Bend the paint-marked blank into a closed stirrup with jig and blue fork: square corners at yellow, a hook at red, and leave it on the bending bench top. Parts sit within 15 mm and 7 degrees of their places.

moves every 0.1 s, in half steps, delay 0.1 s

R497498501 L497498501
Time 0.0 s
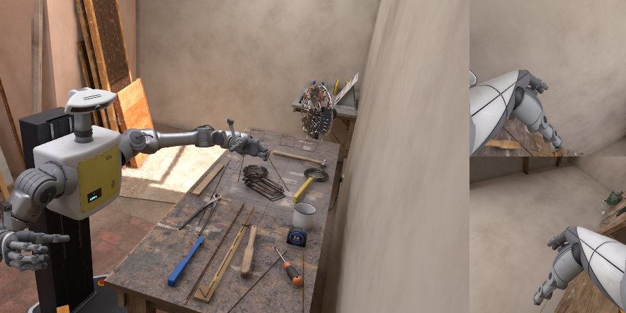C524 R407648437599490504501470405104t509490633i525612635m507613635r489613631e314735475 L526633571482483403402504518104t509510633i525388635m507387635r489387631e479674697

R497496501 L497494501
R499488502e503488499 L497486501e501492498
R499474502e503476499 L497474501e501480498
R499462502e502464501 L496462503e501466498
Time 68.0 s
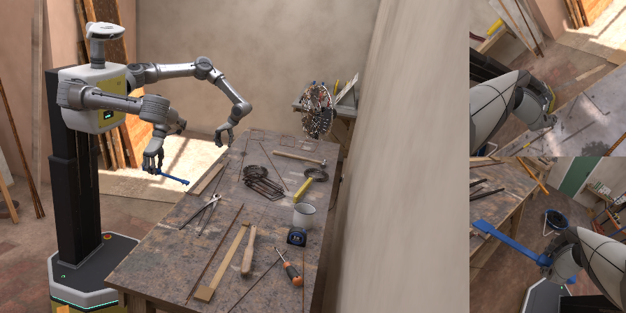C524 R428698642513599501460506408019t516537633i526572637m506572637r489572631e434611596 L506704753516599494593483466032t515473634i525426636m507425635r489425631e463607787

R467492377497424501500t502520493
R484496375497424501500t503520493e430434398
R498496374497424501500t503520493e408432389
R516496374497424501500t503520492i498488496e382436379
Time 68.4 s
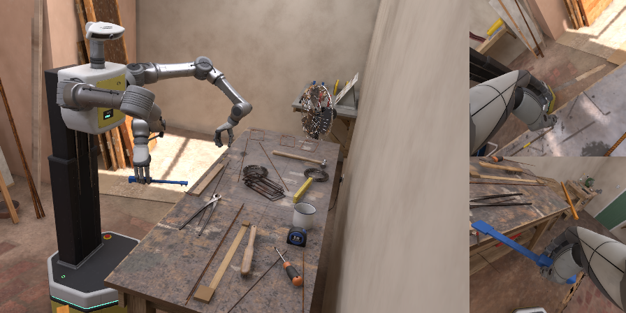C524 R423698618510599508513506401019t516537633i526572637m506572637r489572631e423600576 L506704753516599494593483466032t515473634i525426636m507425635r489425631e463607787

R531496376498426499500e363434387
R549496381498426499500t503519493
R565496389496428498500
R580498400496432498500e387484441
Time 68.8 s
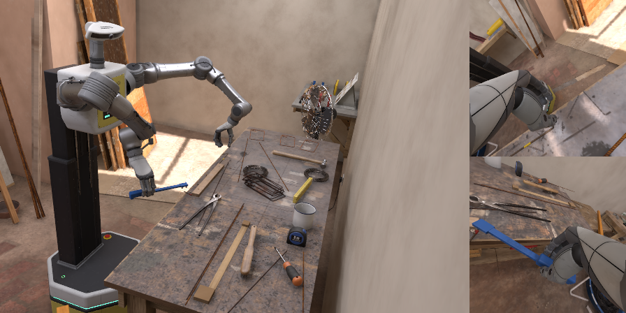C524 R431698594505599512561506421019t516537633i526572637m506572637r489572631e398586554 L506704753516599494592483466032t515473634i525426636m507425635r489425631e463607787

R589502407496436500500e412508452
R592504414496442500500e450518471
R591504424496450500500e486516488
R572502443496462498500t503519493i499488497m500494498r499498499e505512498
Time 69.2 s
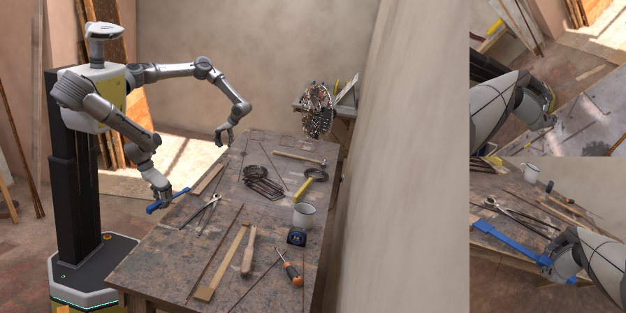C524 R449700577498600510588506454019t516537633i526572637m506572637r489572631e381585545 L506704753516599494592483466032t515473634i525426636m507425635r489425631e463607787

R551500461499474497500e511510501
R525496479499486497500t503520492e506506501
hold
hold
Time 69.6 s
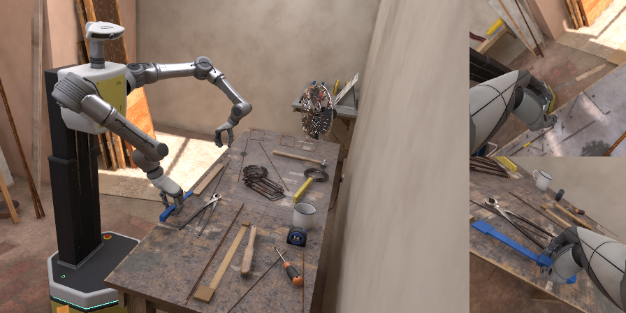C524 R458700570496600508595506469019t517537633i527572637m506572638r488572631e381586545 L506704753516599494592483466032t515473634i525426636m507425635r489425631e463607787

hold
R500498500501502498500
hold
R496502503501500498500
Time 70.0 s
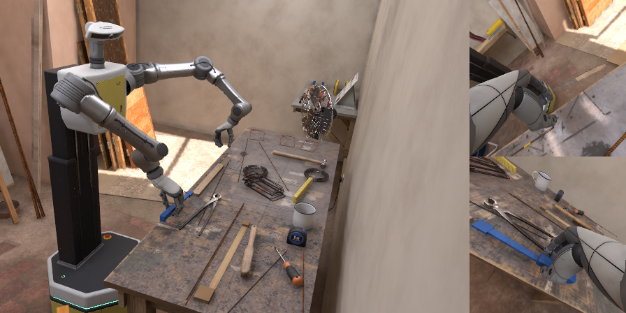C524 R458700570497600509595505468019t517538633i527572637m506573638r488572631e381587545 L506704753516599494592483466032t515473634i525426636m507425635r489425631e463607787

R494508506504498497500
R493518508506498497500
R495524509509498496500
R496526507
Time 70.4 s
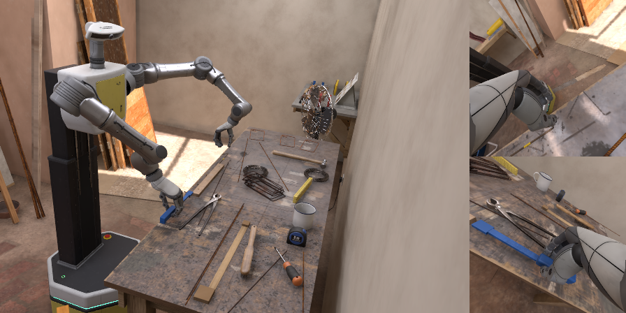C524 R457703571498599511595505469019t517538633i527572637m506573638r488572631e381589544 L506704753516599494592483466032t515473634i525426636m507425635r489425631e463607787

R498522504
R496518503
R496512503
R497506501
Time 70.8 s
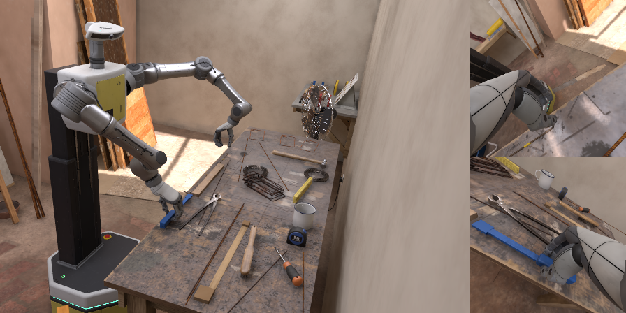C524 R457708572499599513595505470019t517538633i527572637m506573638r488572631e381593543 L506704753516599494592483466032t515473634i525426636m507425635r489425631e463607787

hold
R497498501
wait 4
R498498504
hold
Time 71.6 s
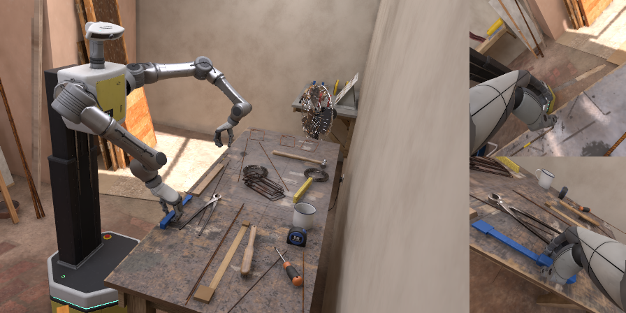C524 R457709572499599513595505470019t517538633i527572637m506573638r488572631e382594543 L506704753516599494592483466032t515473634i525426636m507425635r489425631e463607787

hold
hold
R497498501t502510497i499494499m500497499r500499500
Rt500499500i500499500m500499500r500499500
Ri500501500m500501500r500501500
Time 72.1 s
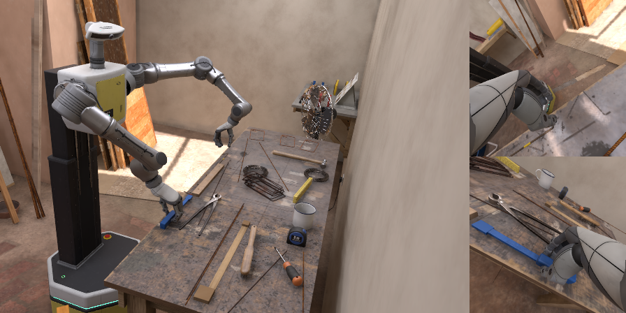C524 R458709572499599513595505470019t517537633i527573637m506573638r488573631e382595543 L506704753516599494592483466032t515473634i525426636m507425635r489425631e463607787

hold
Rt500501500i500501500m500501500r500502500
Rt500500499i500501500m500501500r500502500
Rt499496499i500505499m500505499r500505500
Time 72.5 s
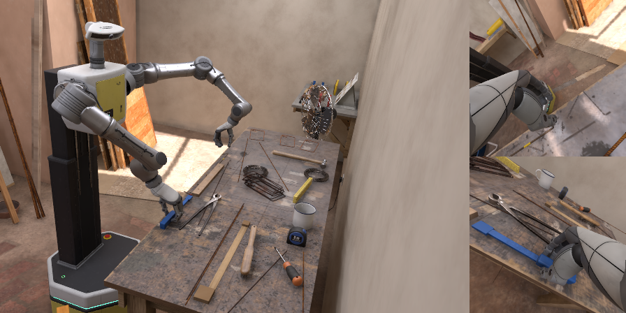C524 R457709572499599513595505470023t516535633i527574637m506574638r488574631e382595543 L506704753516599494592483466032t515473634i525426636m507425635r489425631e463607787

Rt498489501i499506499m500506499r500508500
Rt498489501i499503499m500503498r501506500
Rt499494501i499500499r501502500
Rm500499499r501499500
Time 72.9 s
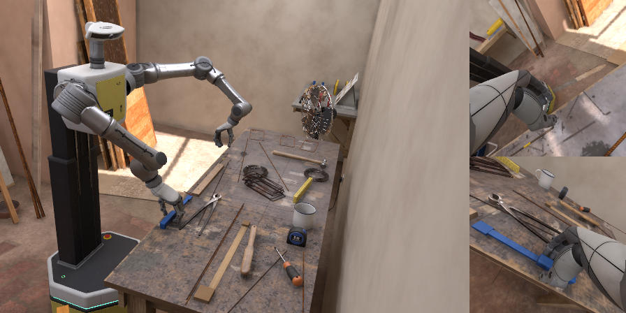C524 R458709572499599513595505470037t515526633i526579636m506579636r488581631e382595543 L506704753516599494592483466032t515473634i525426636m507425635r489425631e463607787

Ri499499500r500498500
Rr500498500
R498500499r500498500
R500504496497500501500
R504506493495502502500
R505508491494502503500m500499500
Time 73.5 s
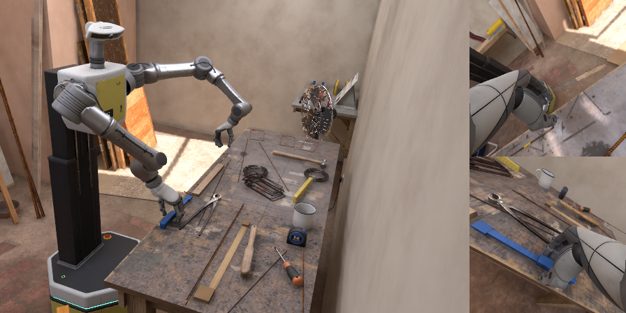C524 R458709572499599513595505470037t514524634i525578636m506578636r489579631e382595543 L506704753516599494592483466032t515473634i525426636m507425635r489425631e463607787

R505508491494502503500
R504506493495502502500
hold
Rm501503501
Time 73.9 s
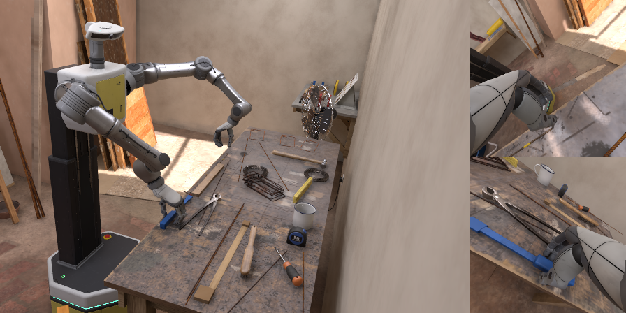C524 R459711570498600509595505468036t514524634i525577636m506575634r489579631e385595544 L506704753516599494592483466032t515473634i525426636m507425635r489425631e463607787

Rm501504501
hold
Rt500502500i500496500m500499501r500497500
Rt501504500i500495500m500497501r500496500
Rt500500501i500495500m500497501r500496500
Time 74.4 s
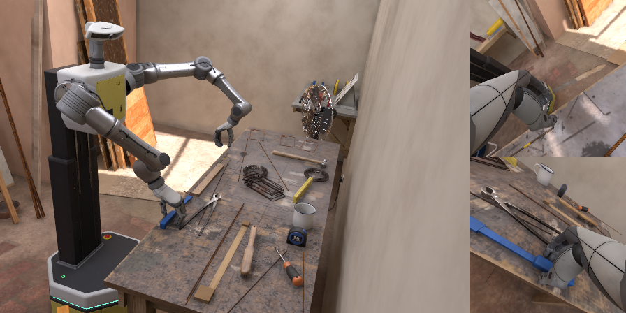C524 R459711570498600508595505468035t514524634i525577636m507575634r489578631e385595544 L506704753516599494592483466032t515473634i525426636m507425635r489425631e463607787

Rt500498501i500495500m500496501r500496500
Rt500498500i500495500m500496500r500496500
Ri500494500m500496501r500496500
Ri500494500m500496501r500496500
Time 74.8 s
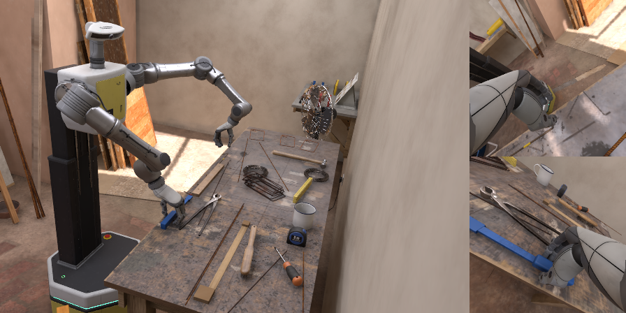C524 R460711570498600508595505468030t514524635i525569636m507571635r489572631e385595544 L506704753516599494592483466032t515473634i525426636m507425635r489425631e463607787

Ri500494500m500496501r500496500
Ri500494500m500495500r500496500
Ri500499500m500495500r500496500
Rm500495500r500496500
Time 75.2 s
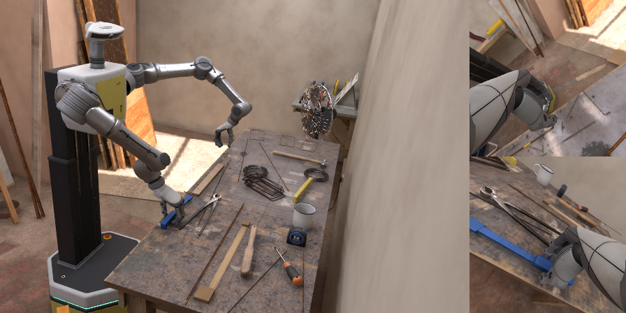C524 R460711570498600508595505468024t514524634i525563636m507566635r489567631e385595544 L506704753516599494592483466032t515473634i525426636m507425635r489425631e463607787

Rm500495500r500496500
Rt500502500i500498499m499500500r500496500
Rt501511498i499494498m499499499r500494500
Rt502519496i498490496m499497498
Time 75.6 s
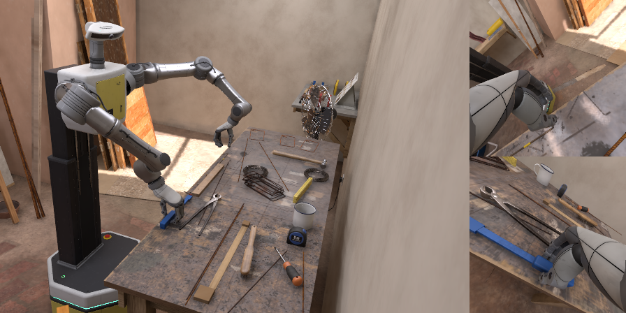C524 R460711570498600508595505468023t514523634i525563636m507562635r489562631e385595544 L506704753516599494592483466032t515473634i525426636m507425635r489425631e463607787

Rt502524494i498488496m500495498r500497499
R496500500t502523494r500495498
R496496500t502522494i498488496m500495498
R495488502t502522494
R492476502500502500500t501522494
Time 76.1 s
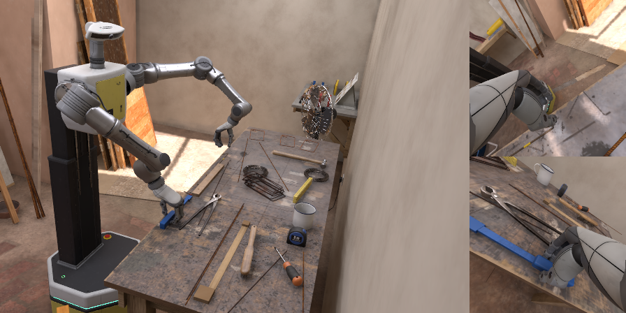C524 R459711570497600508595505468019t515526634i525561635m506562634r489561632e385595544 L506704753516599494592483466032t515473634i525426636m507425635r489425631e463607787

R478466511500510500500t501522494
R457462520500524500500t501522494e478482495
R430466537500540500500t501522494
R410472553500556500500t501522494
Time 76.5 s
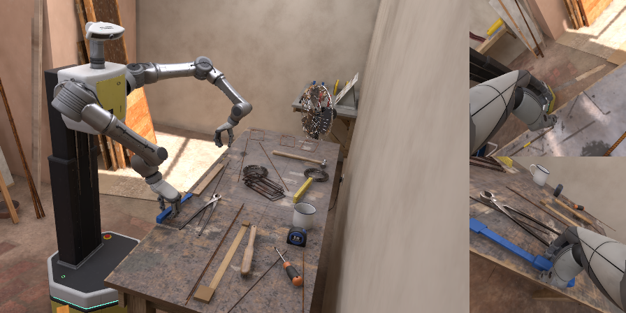C524 R455706572498600509592505461019t515526634i524561636m506562634r488561632e381592543 L506704753516599494592483466032t515473634i525426636m507425635r489425631e463607788

R400484571500566500500t501522494
R404492584502572501500t501522494e557528517
R414498599501574503500t501522494e602540539
R427498608499572502500t500522494
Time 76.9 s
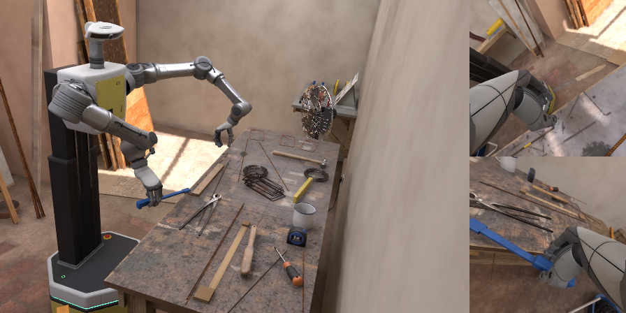C524 R436702584503600509567505426019t515526634i524561636m506562634r488561632e381595542 L506704753516599494592483466032t515473634i525426636m507425635r489425631e463607787

R440500618498572504500t500522494m500495499
R454500623501572503500t500522494
R467500628501572503500t500522494e632566613
R482500629501572503500t500522494e626532637 Le503502495
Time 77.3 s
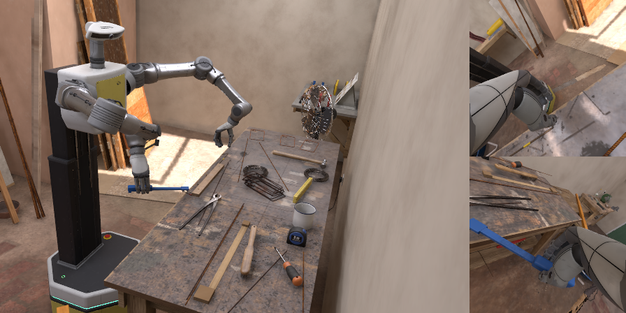C524 R425701607507600507522505403019t515526634i524561636m507561635r488561632e407609556 L506704753516599494592483466032t515473634i525426636m507425635r489425631e463607787

R501500628501572503500t500522494r500495498e609506643
R517502623502570501500t500522494e580508625
R527506613502566501500t500522494e554526598
R533510595502558501500t499522494
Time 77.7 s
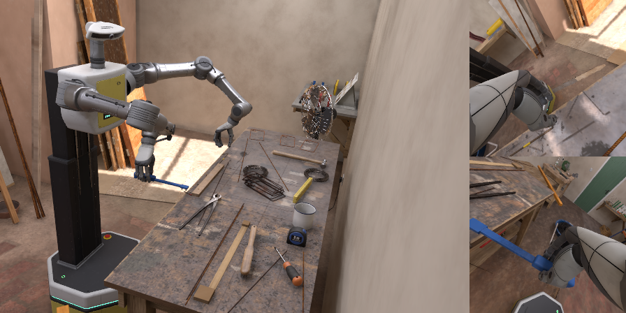C524 R424702632509600502472505404019t515526634i524561636m507561635r488561632e429613583 L506704753516598494592483466032t515473634i525426636m507425635r489425631e463606787

R532512572502546501500t499522494
R523510549503532499500t499522494m500496498
R514506528503520499500t499522494
R504502514t499522494
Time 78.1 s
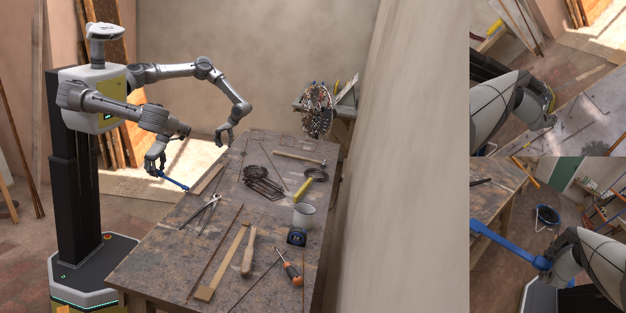C524 R431704647508600499442504419019t515526634i524561636m507561635r488561632e434620595 L506704753516599494592483466032t515473634i525426636m507425635r489425631e463607787

Rt499522494
Rt499522494
Rt499522494
R496498498501500498500t499522494
Rt498522494
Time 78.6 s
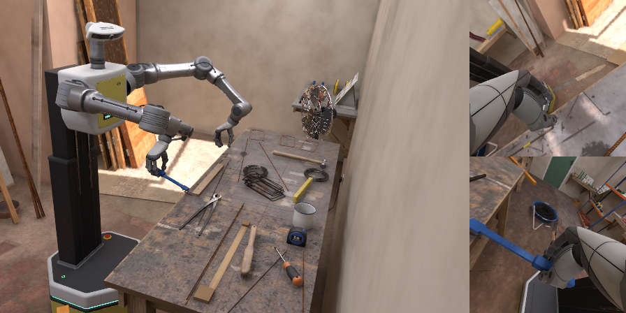C524 R431705649508600500439505421019t515526634i524561636m507561635r488561632e434621596 L506704753516599494592483466032t515473634i525426636m507425635r489425631e463607787

R496500500499498497500t498522494
R494506499499494497500t498522494
R491510500498492495500t498522494
R491514500498494495500t498522494r501494497
